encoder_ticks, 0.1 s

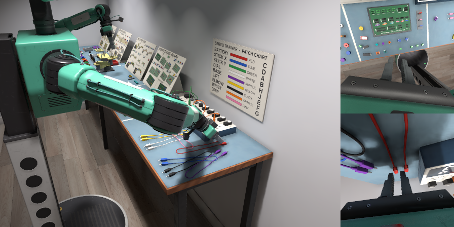R joints 78 56 -108 102 -155 50 87, 680 -345 33, 70 -9 -71, 13 99 0, 15. L joints 123 88 -99 126 -70 95 -157, 410 396 344, 14 -21 -97, -33 -93 15, 19. Torso joints 694. Base. Camera 27 -1152 669, 40 80 -44, 90 -44 0
2931,2681,823,3203,287,2613,3041,15,3453,3048,925,3479,1249,3130,258,19,694,0,0,2048

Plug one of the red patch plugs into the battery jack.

2913,2665,829,3166,280,2590,3046,15,3452,3047,924,3478,1248,3129,259,19,694,0,0,2048
